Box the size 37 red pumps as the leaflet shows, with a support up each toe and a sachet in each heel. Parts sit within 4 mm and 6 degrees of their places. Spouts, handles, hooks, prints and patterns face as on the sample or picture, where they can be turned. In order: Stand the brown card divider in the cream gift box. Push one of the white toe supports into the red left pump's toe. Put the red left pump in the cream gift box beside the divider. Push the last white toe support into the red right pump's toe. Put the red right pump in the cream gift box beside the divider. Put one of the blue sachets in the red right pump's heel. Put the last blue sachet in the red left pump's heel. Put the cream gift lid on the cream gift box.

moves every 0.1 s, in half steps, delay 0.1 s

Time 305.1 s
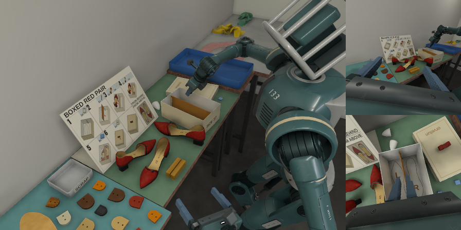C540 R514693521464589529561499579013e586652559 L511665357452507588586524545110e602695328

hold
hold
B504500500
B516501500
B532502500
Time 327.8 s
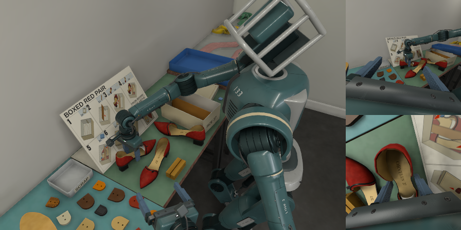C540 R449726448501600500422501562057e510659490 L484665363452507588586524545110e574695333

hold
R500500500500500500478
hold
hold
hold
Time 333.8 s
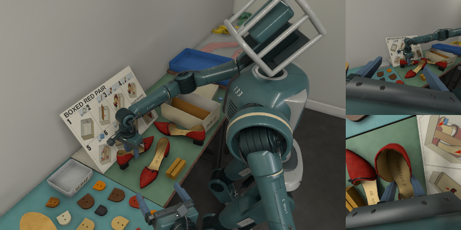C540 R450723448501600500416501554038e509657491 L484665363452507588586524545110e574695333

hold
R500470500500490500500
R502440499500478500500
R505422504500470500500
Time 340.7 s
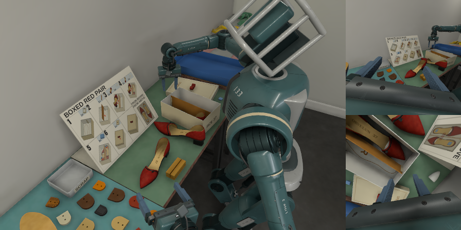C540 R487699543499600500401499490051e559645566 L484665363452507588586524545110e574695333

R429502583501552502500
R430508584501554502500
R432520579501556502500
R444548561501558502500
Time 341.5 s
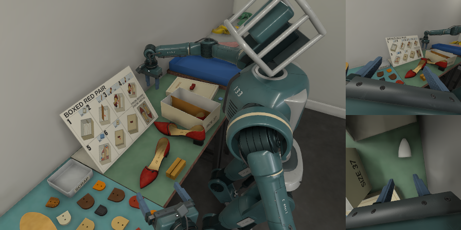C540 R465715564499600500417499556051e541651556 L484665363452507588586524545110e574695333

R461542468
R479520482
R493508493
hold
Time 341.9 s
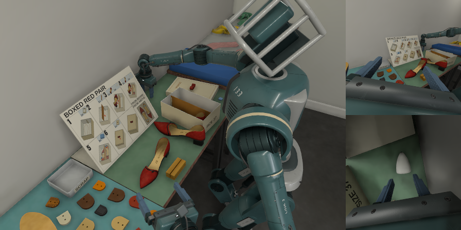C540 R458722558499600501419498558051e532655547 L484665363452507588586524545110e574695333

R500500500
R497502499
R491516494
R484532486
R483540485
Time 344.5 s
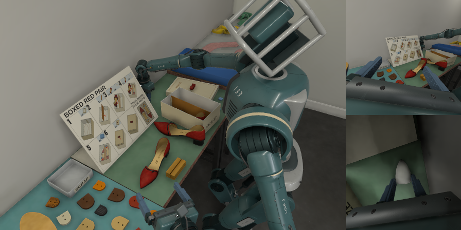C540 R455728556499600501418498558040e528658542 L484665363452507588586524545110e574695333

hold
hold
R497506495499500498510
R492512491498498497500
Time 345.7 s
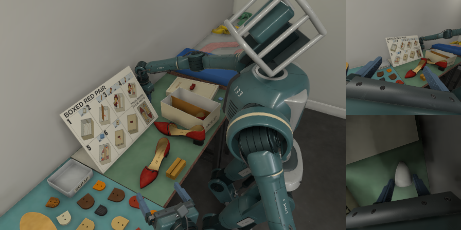C540 R454731555500600500418500557050e525659539 L484665363452507588586524545110e574695333

R499508498
R499508498500500500497
hold
R500508500500500500497
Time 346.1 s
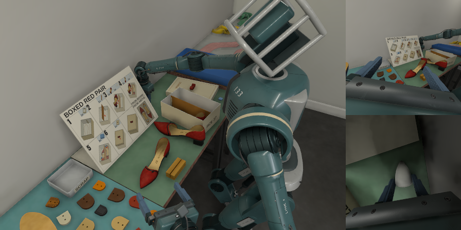C540 R454731555501600500418500557044e525659538 L484665363452507588586524545110e574695333

hold
hold
hold
R500500500
R500492500
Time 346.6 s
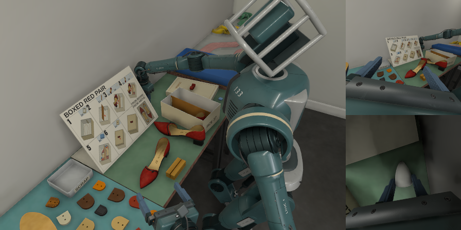C540 R454731555501600500418500557042e525659538 L484665363452507588586524545110e574695333

R502478503
R504470507
R503480505
hold
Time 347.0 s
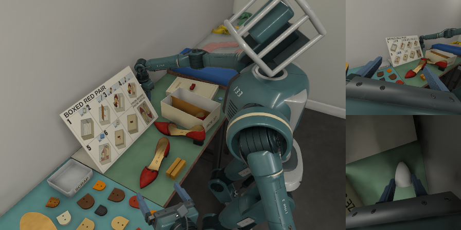C540 R455727556501600500418500557042e526657541 L484665363452507588586524545110e574695333

hold
hold
R515474512
R531446523
R548426531
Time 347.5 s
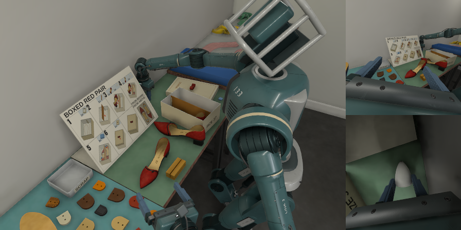C540 R456725557501600500418501557042e528656543 L483665363452507588586524545110e574695333

R557420523
R565418501
R568422473
R562432444
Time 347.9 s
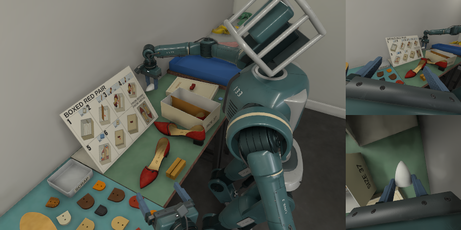C540 R468708560501600501418500557042e542649557 L484665363452507588586524545110e574695333

R549448421499498498500
R532470401501496497500
R516490390502496496500
R505504385504494495500
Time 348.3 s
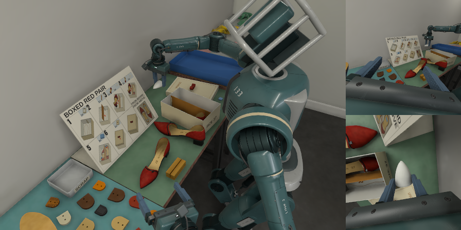C540 R478697545501600501417500556042e551646562 L484665363452507588586524545110e574695333

R501510386504494495500
R499510387503494498500
R499510387503494498500
R499510387502494496500
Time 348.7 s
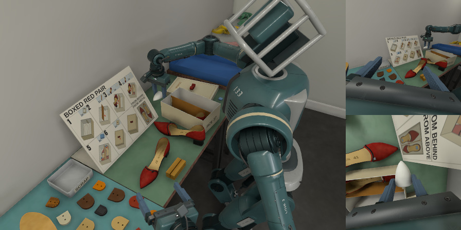C540 R479698521503600505415500552042e541648557 L484665363452507588586524545110e574695333

R499510387502492496500
R499510387505492497500
R500510388505494497500
R497510388503494498500
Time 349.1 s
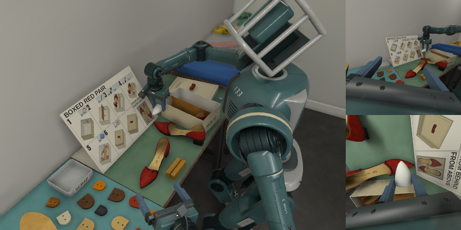C540 R479700497505600508412501548042e528650545 L484665363452507588586524545110e574695333

R499510390502494496500
R500510388502494496500
R499510387503494498500e455494410
R499510387503494498500e457482402
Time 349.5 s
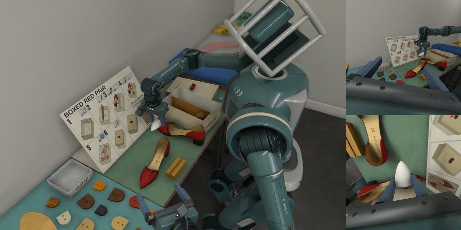C540 R478702473508599511410502544042e517652528 L484665363452507588586524545110e574695333

R499514390505494497500e466486398
R499526394505492497500e477502396
R501536405503492498500e486510403
R501548438503494498500e497520431
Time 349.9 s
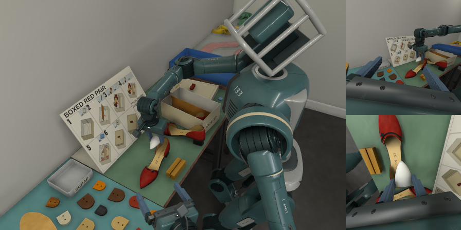C540 R477706449509598516408503540042e509650506 L484665363452507588586524545110e574695333

R499550472502496499500
R498534494
hold
hold
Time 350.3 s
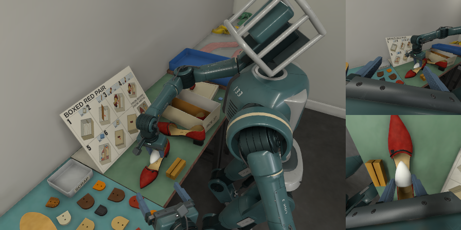C540 R477715440510598518407503537042e508654496 L484665363452507588586524545110e574695333

hold
R498520497
R495540492500502500500
R491544486
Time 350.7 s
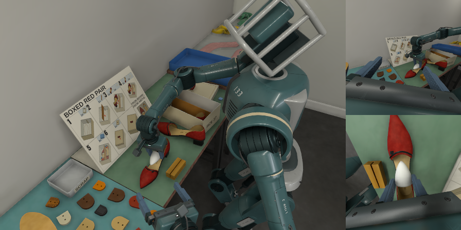C540 R477718440510598517407503537042e508654496 L484665363452507588586524545110e574695333

R489536483
R490528480
R490522480
R491514486
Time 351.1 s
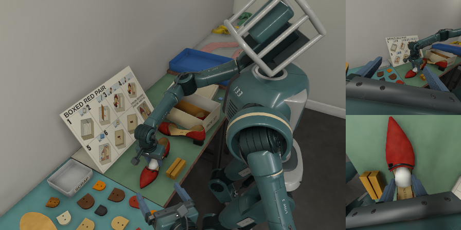C540 R475725436510598517407503538042e509658489 L484665363452507588586524545110e574695333

R496506493498502501508
R499502498
R500500500500500500500
hold
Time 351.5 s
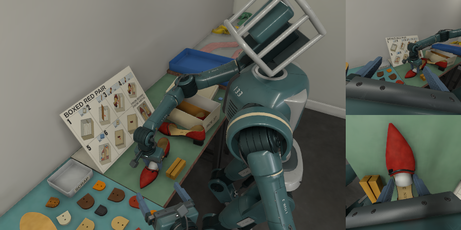C540 R474727435510598517408503538050e510659487 L484665363452507588586524545110e574695333

hold
hold
R504496507493504504500
R507490515488508508500
R508486521483510511500
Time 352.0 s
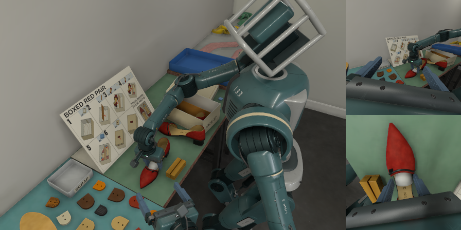C540 R474726435509598515408503539050e510659489 L484665363452507588586524545110e574695333

R510484520481512512500
R511488517485510510500
R508490512490508506500
R504496507494504502500
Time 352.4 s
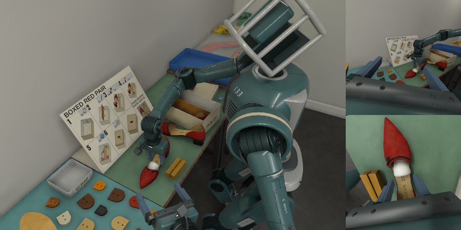C540 R476723439502600503411500546050e510659504 L484665363452507588586524545110e574695333

hold
hold
R500500500500500500467
hold
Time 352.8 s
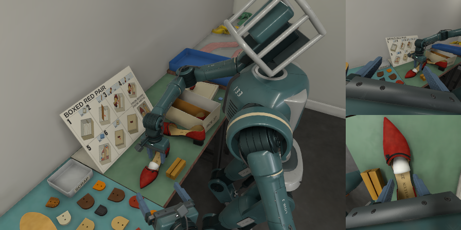C540 R477723440501600500412501547050e511660506 L484665363452507588586524545110e574695333

R500500500
hold
hold
hold
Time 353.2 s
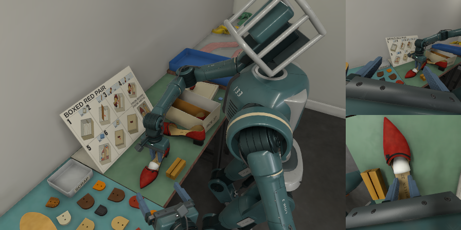C540 R477723440501600500412501547017e511660506 L484665363452507588586524545110e574695333

R499500498
R495504492
R492508484
R490510480
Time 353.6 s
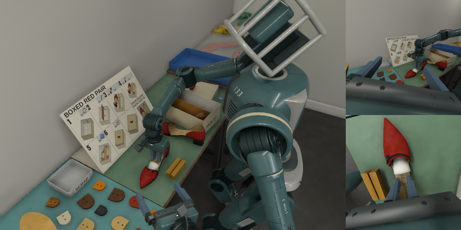C540 R477723440501600500412501547017e511660505 L484665363452507588586524545110e574695333

R490510480
R490508480
R490508480
R489510479
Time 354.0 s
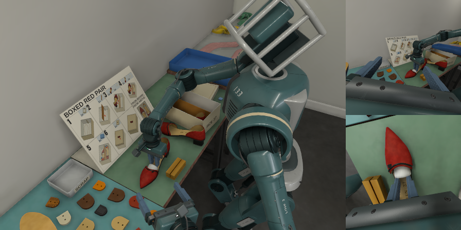C540 R474725435501600500412501547017e510660500 L484665363452507588586524545110e574695333

R490510480
hold
R499500498
R506490513
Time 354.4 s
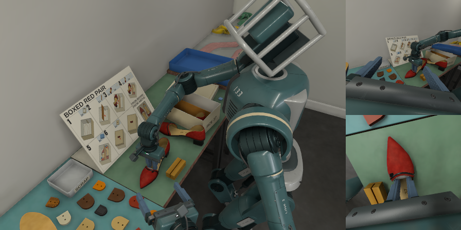C540 R472727432501600500412501547017e510661495 L484665363452507588586524545110e574695333

R512482523
R516478533
R518478536500500500540
R518478536
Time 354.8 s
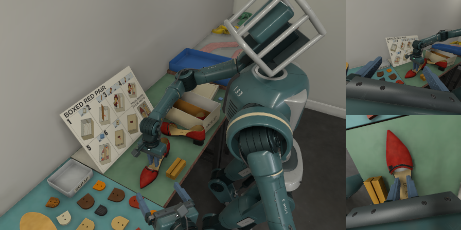C540 R475723437501600500412501547017e511659504 L484665363452507588586524545110e574695333

R518480531
R512488519
hold
hold
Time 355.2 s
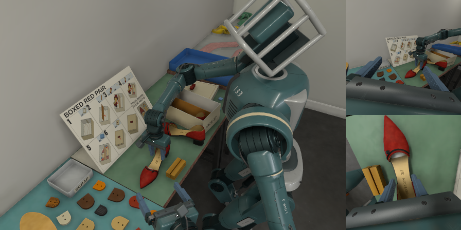C540 R478720442501600500412501547048e511658509 L484665363452507588586524545110e574695333

hold
hold
hold
R500514500500500500493
R498526501
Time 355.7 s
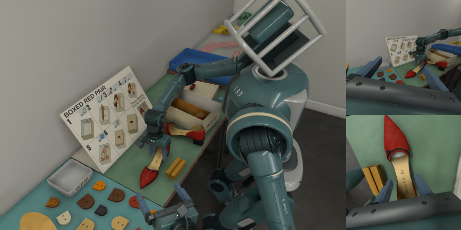C540 R478720442501600500412501547057e511658509 L484665363452507588586524545110e574695333

R498530501
R500526500
R502516499
R500508500
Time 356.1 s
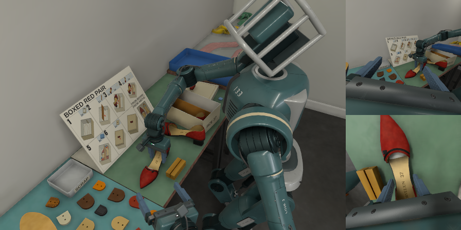C540 R478726442501600500412501547050e512661508 L484665363452507588586524545110e574695333

hold
hold
R500500500500500500494
hold
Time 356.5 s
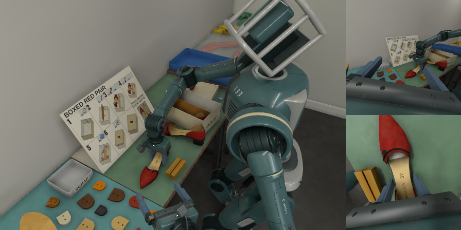C540 R478726442501600500412501547050e512661508 L484665363452507588586524545110e574695333

R500500500500500500494
hold
R500500500500500500494
hold
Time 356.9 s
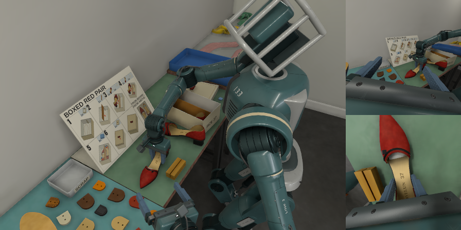C540 R478726442501600500412501547041e512661508 L484665363452507588586524545110e574695333

hold
R500500500500500500494
hold
R500500500500500500504
hold
R500496500
R500480500
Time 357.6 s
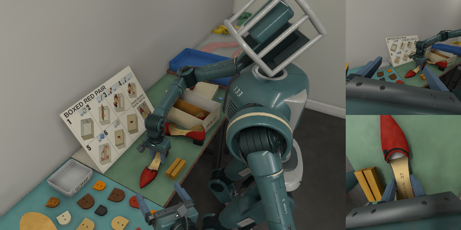C540 R478726442501600500412501547037e512661508 L484665363452507588586524545110e574695333

R499460498500498500500
R499442498500492500500
R500428500500484500500
R500414504500476500500
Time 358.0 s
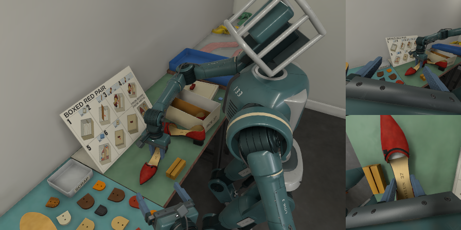C540 R478717442501600500410501544037e511658509 L484665363452507588586524545110e574695333

R504408510500470500500
R511422524500466500500
R518442543500466500500
R525460562500466500500
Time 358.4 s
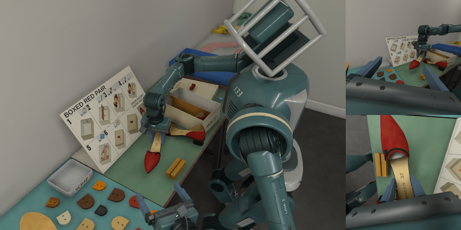C540 R480700446501600500402500522037e510648513 L484665363452507588586524545110e574695333

R531474575500466500500
R535486585500466500500
R537494592500466500500
R539498596501466497500
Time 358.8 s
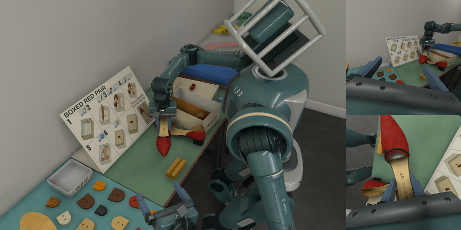C540 R487695463500600500400500497037e516645529 L484665363452507588586524545110e574695333

R541500597501466497500
R541500597500468500500
R541500597500468500500
R541500597502466499500
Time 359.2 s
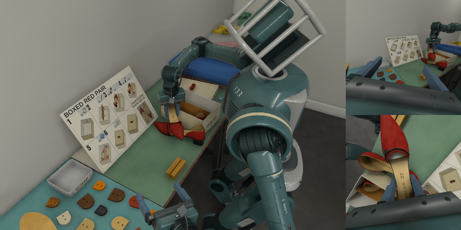C540 R496695483500600500404500472037e529644547 L484665363452507588586524545110e574695333

R541500597502466499500
R541498597500466500500
R541498597500466500500
R541500597502466499500
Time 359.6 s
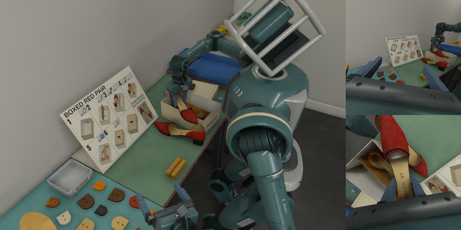C540 R505695504500600500414500448037e549644561 L484665363452507588586524545110e574695333

R539500596502466499500
R538502594500466500500
R534506587500468500500
R527512566502474499500
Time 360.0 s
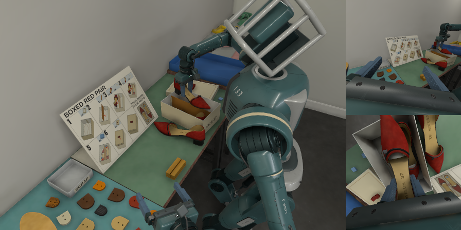C540 R513696524500600500430500429037e571642569 L484665363452507588586524545110e574695333

R516516540502480499500
R507512519
R502502506500496500500
hold
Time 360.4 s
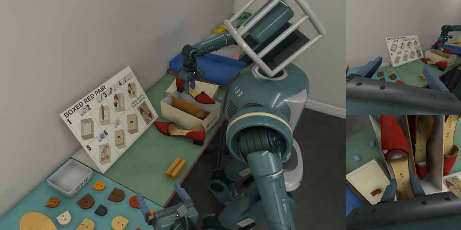C540 R517698532501600500439501421037e581641570 L484665363452507588586524545110e574695333

hold
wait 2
R499506498
R499518498
R500536500500502500500
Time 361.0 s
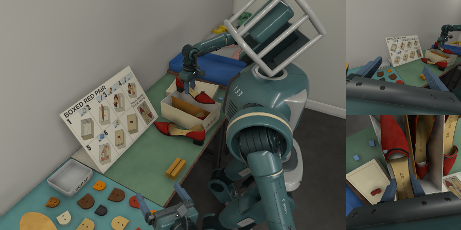C540 R516699532500600500439500421037e581641570 L484665363452507588586524545110e574695333

R502550499
R500560500
R500564500
R500566500
